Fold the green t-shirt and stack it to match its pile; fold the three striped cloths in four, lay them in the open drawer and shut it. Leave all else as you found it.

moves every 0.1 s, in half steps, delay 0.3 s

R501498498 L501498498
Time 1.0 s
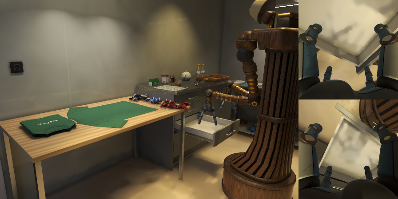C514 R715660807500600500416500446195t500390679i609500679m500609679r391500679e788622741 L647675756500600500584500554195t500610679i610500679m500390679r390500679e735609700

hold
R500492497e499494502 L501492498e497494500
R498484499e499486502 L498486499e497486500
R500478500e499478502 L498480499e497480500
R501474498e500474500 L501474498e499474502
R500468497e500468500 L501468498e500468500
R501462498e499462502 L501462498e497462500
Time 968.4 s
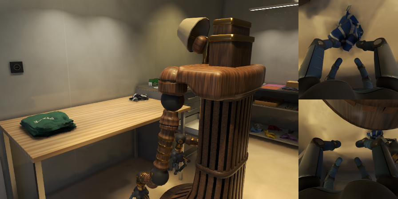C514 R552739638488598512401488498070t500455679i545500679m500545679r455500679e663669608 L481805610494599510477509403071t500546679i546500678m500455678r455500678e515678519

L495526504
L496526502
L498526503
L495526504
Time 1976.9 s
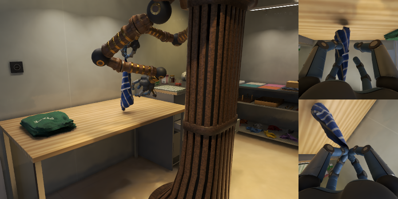C514 R453513690456579543456439566001t500487673i511501672m500508671r492498671e563479723 L478579651441556558479559422056t500538679i538500679m500462679r462500679e427512574

hold
hold
hold
hold
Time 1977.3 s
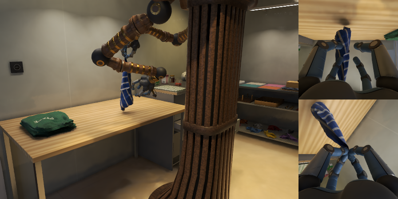C514 R453513690456579543456439566001t500487673i511501672m500508671r492498671e562479723 L478579651441556558479559422056t500538679i538500679m500462679r462500679e427512574

hold
hold
hold
hold
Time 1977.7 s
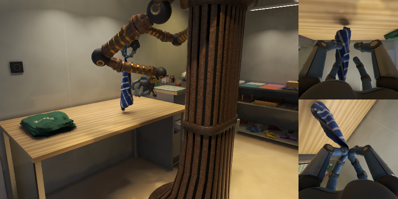C514 R453513690456579543456439566001t500487673i511501672m500508671r492498671e562479723 L478579651441556558479559422056t500538679i538500679m500462679r462500679e427512574

hold
hold
hold
hold
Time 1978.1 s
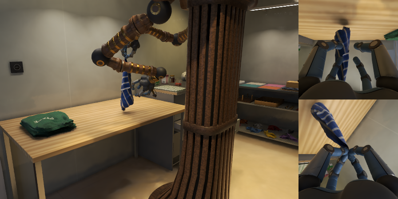C514 R453513690456579543456439566001t500487673i511501672m500508671r492498671e562479723 L478579651441556558479559422056t500538679i538500679m500462679r462500679e427512574

hold
hold
hold
hold
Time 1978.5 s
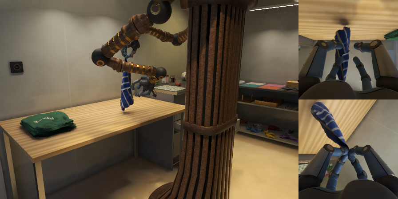C514 R453513690456579543456439566001t500487673i511501672m500508671r492498671e562479723 L478579651441556558479559422056t500538679i538500679m500462679r462500679e427512574

R500508490498500499500 L503506500498494499500
R497518483497500498500 L505516503498490499500
R497520480497500498500 L505520503500490500500
R497520483497500498500 L505518503500488500500e519520508
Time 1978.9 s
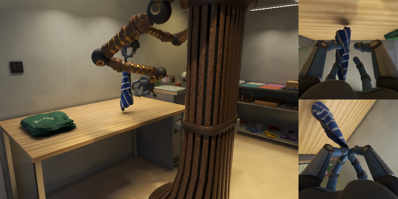C514 R453513690456579543456439566001t500487673i511501672m500508671r492498671e562479723 L478579652440556558480559422056t500538679i538500679m500462679r462500679e427512574

R497520483498500496500 L506518502498488499500
R498520482498500496500 L508518503500490500500
R498520482497500498500 L506518502501490498500
R498520482497500498500e490508493 L506516502500488500500
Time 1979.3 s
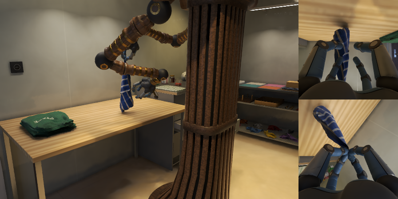C514 R452518686458581541455442568001t500487673i511501672m500508671r492498671e560481722 L479584652436557551487558420056t500538679i538500679m500462679r462500679e432518575

R497520480495500497500e487504494 L503514502500490500500
R495518479495500497500 L503512502500492500500
R495518479495500497500 L502510501500492500500
R495518479496500495500 L502510501500492500500
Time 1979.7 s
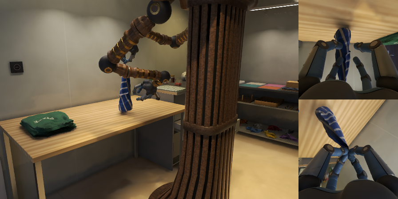C514 R451523683460583539454444569001t500487673i511501672m500508671r492498671e558484720 L479588653432557546493558419056t500538679i538500679m500462679r462500679e437523576

R498518479498500496500 L500510503500492500500
R498518479497500498500 L503510502500492500500
R495518479495500497500 L503510502500492500500
R495518479496500495500 L502508504500492500500
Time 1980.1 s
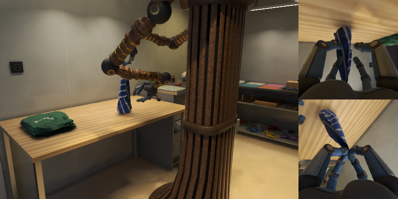C514 R450528679463585536452449571001t500487673i511501672m500508671r492498671e554486718 L479590654429557542499558418056t500538679i538500679m500462679r462500679e440527577

R498518479496500495500 L500508503500492500500
R498518479495500497500 L502510501500492500500
R495518479497500498500 L500510503500492500500
R495518479497500498500e487504491 L502510504501492498500t500499500i499500500m500501500r501500500
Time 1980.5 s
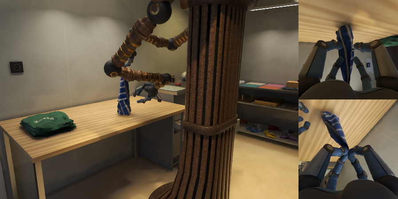C514 R449533674466588534450453572001t500487673i511501672m500508671r492498671e551489716 L480593655427557536505558418056t500538679i538500679m500462679r462500679e444530578

R495518479495500497500 L502510504503492500500e518516496
R497518480496500495500 L500508503502492501500e522526486
R498518479496500495500 L502510501500492500500e530536475
R498516479 L502508501500492500500e531538470
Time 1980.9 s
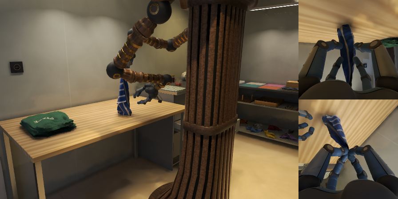C514 R448537670468589531449456574001t500487673i511501672m500508671r492498671e549491714 L480596656425558531511558419055t500537679i537500679m500463679r463500679e448532578

R499510487498500499500 L501506498e520524482
R501502496 L501500498e505506493
hold
hold
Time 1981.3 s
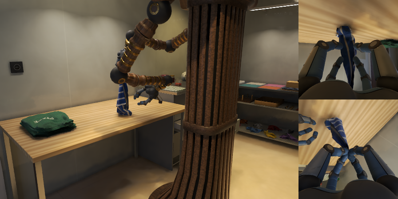C514 R447541666471591529448459575001t500487673i511501672m500508671r492498671e546493712 L480598656423558526516557420054t500537679i537500679m500463679r463500679e454540574

hold
hold
hold
R501496498
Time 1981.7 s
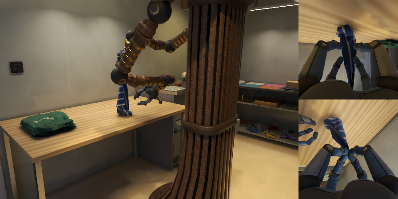C514 R447542666471591529448460575001t500487673i511501672m500508671r492498671e546493711 L479598657423558527515558420054t500537679i537500679m500463679r463500679e455541573

hold
hold
hold
hold
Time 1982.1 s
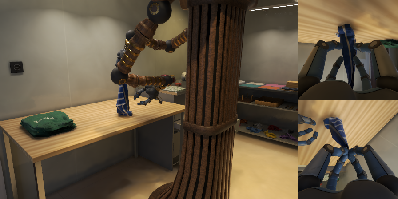C514 R447541666471591529448460575001t500487673i511501672m500508671r492498671e546493711 L479598657423558527515558420054t500537679i537500679m500463679r463500679e455541573

hold
hold
hold
hold
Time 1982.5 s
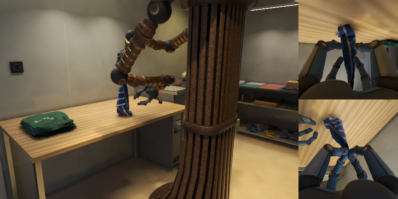C514 R447541666471591529448460575001t500487673i511501672m500508671r492498671e546493711 L479598657423558527515558420054t500537679i537500679m500463679r463500679e455541573

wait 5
L490496490502506501500r501500500
L481494482502512504500t500498500i498500500m500502500r502500500
L477492477502514504500t500497499i495500498m500505498r505500498
L476490475500514503500t500498500i498500500m500502500r502500500
L477492477500514503500t500497499i496500499m500504499r504500499
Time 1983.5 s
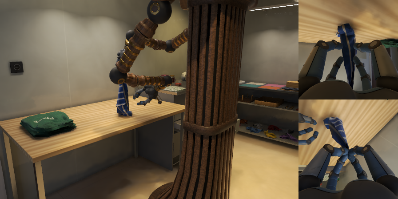C514 R447541666471591529448460575001t500487673i511501672m500508671r492498671e546493711 L478597655423557530512558420054t500537679i537500679m500463679r463500679e453540572

L476492478500514503500t500494498i492500497m500507497r508500497
L478492479500514503500t500499500i499500500m500501500r501500500
L478492479502514504500t500497499i495500498m500505498r505500498
L479498485503512502500t500502501i503500502m500497502r497500502e463468486
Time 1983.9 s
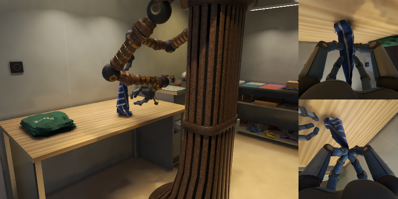C514 R447541666471591529448460575001t500487673i511501672m500508671r492498671e546493711 L473596651425555538503559420048t500534678i534500678m500466678r466500678e444535566

L477502491502510501500t500498499i497500499m500503499r503500499
L476504495500508503500t500501501i502500501m500498501r498500501
L478506497500508503500t500497499i495500498m500504498r505500498
L478504497502508501500t500502501i502500501m500498501r498500501
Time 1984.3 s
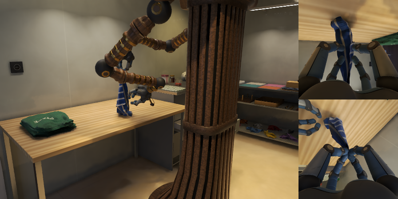C514 R447541666471591529448460575001t500487673i511501672m500508671r492498671e546493711 L468595647429552547492561421042t500531678i530500677m500470677r470500677e435528562

L476504495500508500500t500497499i495500499m500505499r505500499
L476504495500508503500t500501501i503500502m500497502r497500502
L478506497500508503500t500499500i499500500m500501500r501500500
L479506505500506500500t500494498i492500497m500508497r508500497
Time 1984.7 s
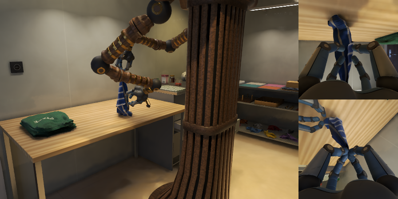C514 R447541666471591529448460575001t500487673i511501672m500508671r492498671e546493711 L462596647432551552486561422040t500531678i529500677m500471677r472500677e429523559

L481508513t500500501i499500500m500500501r501500500
L483508517t500496499i494500498m500506498r506500498
L484506516t500504502i506500503m500494503r493500503e497492508
L491504509
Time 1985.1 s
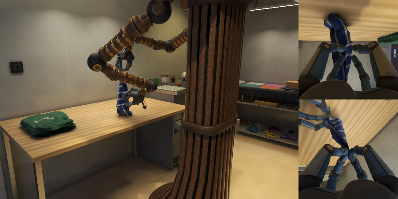C514 R447541666471591529448460575001t500487673i511501672m500508671r492498671e546493711 L457598648434550556482561423033t500527677i525500676m500475676r475500676e425519557

hold
hold
hold
L506500502507500507500t500501500i502500500m500498500r498500500
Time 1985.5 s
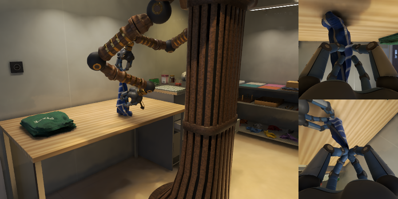C514 R447541666471591529448460575001t500487673i511501672m500508671r492498671e546493711 L454600651434550556482561423039t500530679i528500678m500471678r471500678e425518558

L510502507514500515500t500503500i504500500m500497500r497500500
L514504508514500518500m500497500r497500500
L513502506514500518500e530534506
L504502508509500511500e521530491
L493502510504500505500e509518484
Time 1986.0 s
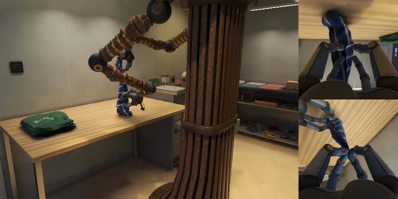C514 R447541665471591529448460575001t500487673i511501672m500508671r492498671e546493711 L455600651431544558478564426043t500531679i531500679m500469679r469500679e427520559

L487500511
L489500509502500501500
L490500510
L493502510502500501500
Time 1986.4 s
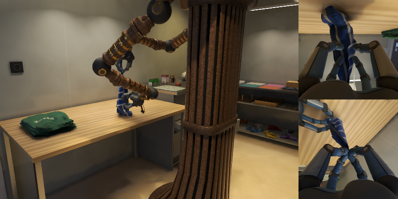C514 R447541666471591529448460575001t500487673i511501672m500508671r492498671e546493711 L455600654428534561473567431047t500533679i533500679m500467679r467500679e432526559

L491500509502500504500
L491500509
L489500502
L487498494i499500500m500501500r501500500
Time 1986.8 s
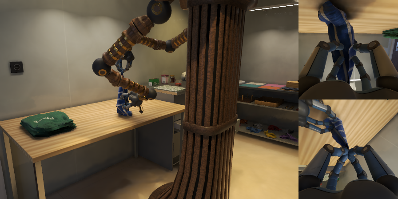C514 R447541666471591529448460575001t500487673i511501672m500508671r492498671e546493711 L452601656427532561472567431047t500533679i533500679m500467679r467500679e432526559

L487498491t500496499i495500498m500505498r506500498
L488498489t500498500i499500500m500502500r502500500
L488498489t500497499i495500498m500505498r505500498
L488498489t500501501i501500501m500499501r498500501
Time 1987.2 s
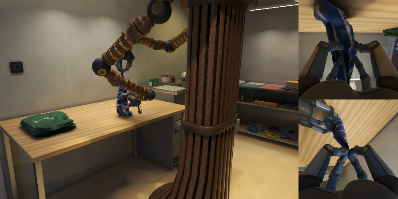C514 R447541666471591529448460575001t500487673i511501672m500508671r492498671e546493711 L449601657427531561471567432047t500533679i533500679m500467679r467500679e431525558

hold
hold
hold
hold
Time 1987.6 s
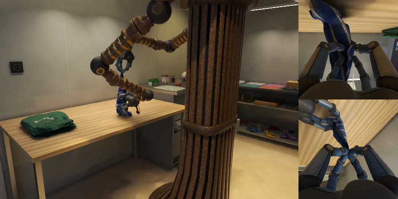C514 R447541666471591529448460575001t500487673i511501672m500508671r492498671e546493711 L446601655427531561471567432040t500531678i530500678m500471678r471500678e429524556

hold
hold
hold
L502500501
hold
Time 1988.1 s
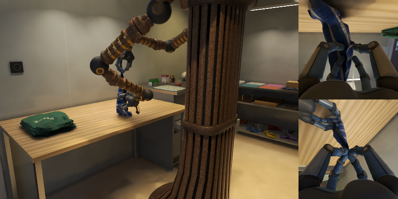C514 R447541666471591529448460575001t500487673i511501672m500508671r492498671e546493711 L446601654427531561471567432043t500532679i531500679m500469679r468500679e429524556

L503498500
hold
Lt500498500i499500500m500501500r501500500
L500500500t500494497i492500497m500508497r508500497
Lt500497500i498500500m500502500r502500500
L502500501t500496500i496500500m500504500r504500500
Lr502500501
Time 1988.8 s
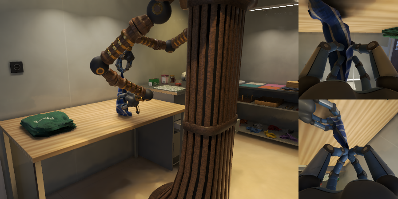C514 R447541666471591529448460575001t500487673i511501672m500508671r492498671e546493711 L446601655427531561471567432042t500531679i531500679m500469679r469500679e429524556

L502500501t500496500i497500501m500503501r504500501
L502500501t500495500i496500500m500504500r504500500
L502500501t500495500i496500500m500504500r505500500
L502500501t500495500i495500500m500505500r505500500
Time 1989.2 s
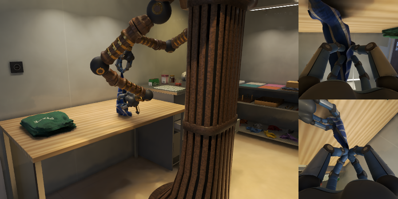C514 R447541666471591529448460575001t500487673i511501672m500508671r492498671e546493711 L446601655427531561471567432034t500527679i527500678m500473678r473500678e429524556

L500500503t500495500i496500500m500505500r505500500
Lt500495500i495500500m500505500r505500500
L502500501t500495500i495500500m500505500r505500500
Lt500495500i495500500m500505500r505500500
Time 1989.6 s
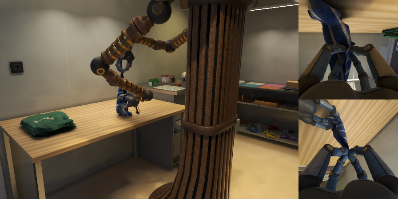C514 R447541666471591529448460575001t500487673i511501672m500508671r492498671e546493711 L446602656427531561471567432022t500520679i522500679m500478679r478500679e430524557

Lt500495500i495500500m500505500r506500500
Lt500495500i495500500m500506500r506500500
Lt500495500i495500500m500506500r506500500
Lt500494499i494500499m500506499r507500499
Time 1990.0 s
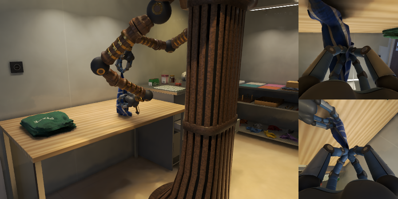C514 R447541666471591529448460575001t500487673i511501672m500508671r492498671e546493711 L446602656427531561471567432012t500515679i517500679m500483679r483500679e430525557

Lt500493499i492501499m499508499r508499500
Lt500492499i496501498m499509500r510499500
Lt500490499m499511499r511499498
Lt500484493i481501490m499520489r522499490
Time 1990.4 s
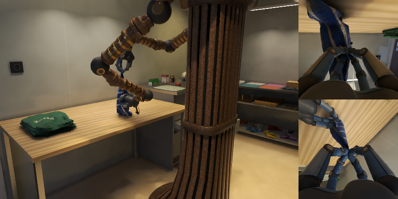C514 R447541666471591529448460575001t500487673i511501672m500508671r492498671e546493711 L446602656427531561471567432005t500512681i515499681m501487681r487501681e430525557

Lt500474482i462502476m498538472r542499474
Lt500464471i448502459m498553455r558498456
Lt500463470i447503456m498553454r560499453
hold
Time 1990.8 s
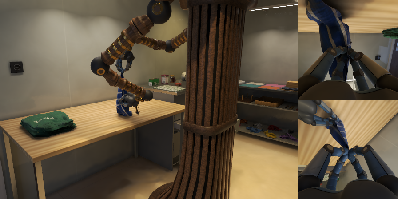C514 R447541666471591529448460575001t500487673i511501672m500508671r492498671e546493711 L446602656427531561471567432001t500508683i516497682m502488684r488501685e430525557

Lt500464472r559499453
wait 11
R500498500501492498500 L510492493500500497500
R498500503502486494500 L519486487496500495500e493490500
R497500505503486492500 L522484483496500495500
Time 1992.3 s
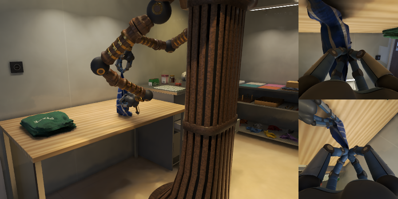C514 R447541666471591529448460575001t500487673i511501672m500508671r492498671e546493711 L446602656427531561471567432000t500507681i514495681m502489682r489501684e430525557

R497500505503484495500 L523484485496500495500
R497502505503484495500 L523484485495500497500
R497500505502486494500 L520484485495500497500
R497500505502486494500 L520484485496500495500
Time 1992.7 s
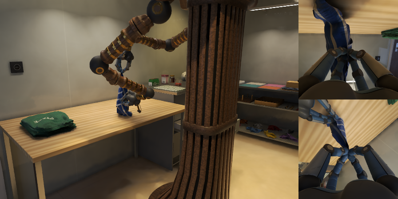C514 R446542667472592528439461569001t500487673i511501672m500508671r492498671e545491712 L449599653428535560474567430000t500507681i514495681m502489682r489501684e429523556

R495500507503484495500 L523484485496500495500
R495500507503482492500 L521480488495500494500
R495500507503480492500e495480504 L517476490495500494500
R494498505503478492500e497480505 L516474492495502494500
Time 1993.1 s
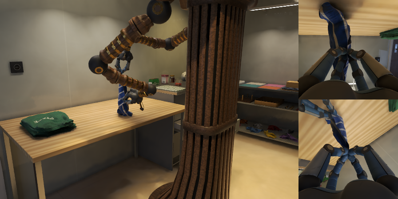C514 R444542668473593526430462560001t500487673i511501672m500508671r492498671e545489713 L454596650430540559476565428000t500507681i514495681m502489682r489501684e428522554

R494498508503478492500e497482505 L515474493495502494500
R495500507502480494500e496486502 L515472493495500494500
R494498505502480494500 L516474492495500494500
R494498508503480492500 L516474492495502494500
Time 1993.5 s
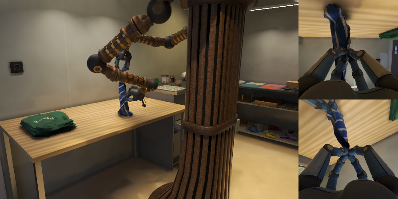C514 R443542669474593525420465549001t500487673i511501672m500508671r492498671e544485714 L457592648433545558478563426000t500507681i514495681m502489682r489501684e426521553

R495500507503478492500 L516474492495502494500e490486503
R494498505503478492500 L516474492495500494500
R494498508503480492500 L515474493493500495500
R494498508503480492500t500520486 L516474492493502495500
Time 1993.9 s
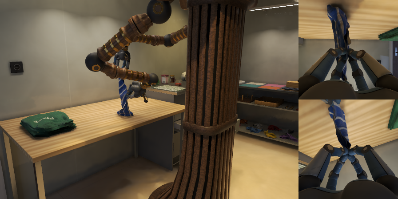C514 R441543671476594523411469535001t500487673i511501672m500508671r492498671e544481714 L460587646436551557481561423000t500507681i514495681m502489682r489501684e424519552

R495500507503480492500 L517474493495502494500
R495500507502480494500 L517474493495500494500
R495498507502480494500e493484500 L515476493495500494500
R498498503501488496500 L509486494
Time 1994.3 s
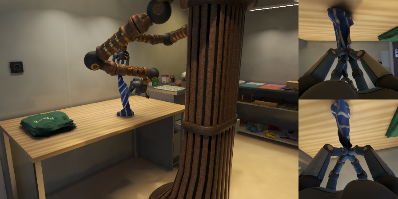C514 R439543673478595521405474519001t500487673i511501672m500508671r492498671e542478714 L464581645439557555483558420000t500507681i514495681m502489682r489501684e422516552

hold
R503498500 L503498500
hold
hold
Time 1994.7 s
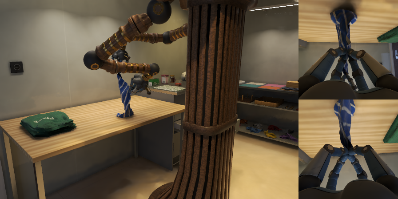C514 R438543674480596519402479505001t500487673i511501672m500508671r492498671e541475714 L466577643442562553485556418000t500507681i514495681m502489682r489501684e422516551

hold
hold
R504500501
hold
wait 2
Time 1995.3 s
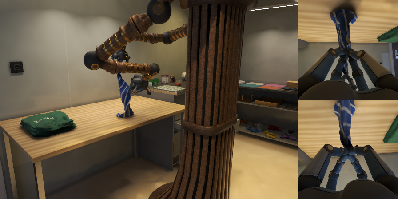C514 R438543674480596519402479506001t500487673i511501672m500508671r492498671e541475714 L466577643441562553485556418000t500507681i514495681m502489682r489501684e422516551

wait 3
R505494503504488498500 L510486500497502498500
R509492509505478496500 L516472502496502495500
R512490511506476495500 L519464504496500495500
R512490511506476495500 L519466504493500495500e500494514
